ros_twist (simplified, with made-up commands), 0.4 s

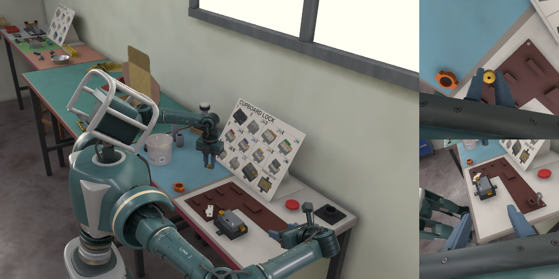R 427 -383 196, 9 86 -50, 100 -10 0, 62. L 504 174 104, 0 0 -100, 56 -83 0, 20. Base. Camera -264 -1075 1024, 46 75 -48, 86 -51 2

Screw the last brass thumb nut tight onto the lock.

right_twist: {linear: {x: 0.000, y: 0.000, z: 0.000}, angular: {x: 0.00, y: 0.00, z: 0.00}}
right_gripper: {position: 0.062}
left_twist: {linear: {x: -0.070, y: -0.247, z: 0.000}, angular: {x: 0.01, y: 0.00, z: 0.62}}
left_gripper: {position: 0.017}
cmd_vel: {linear: {x: 0.000, y: 0.000}, angular: {z: 0.000}}
